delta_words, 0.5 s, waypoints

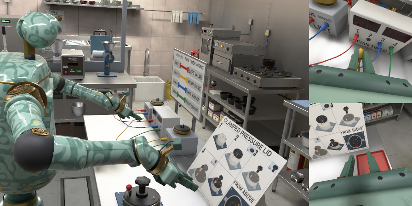R 146 516 879, 79 56 23, 28 1 -96, 34. L -48 626 1731, 77 53 35, 41 0 -91, 13. Base. Camera 708, 2 29 96, 100 -7 0

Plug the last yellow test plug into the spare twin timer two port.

R right 0 tipaway 0 L right 54 down 23 away 2 tipnear 1 cw 9 tipleft 2 close 12
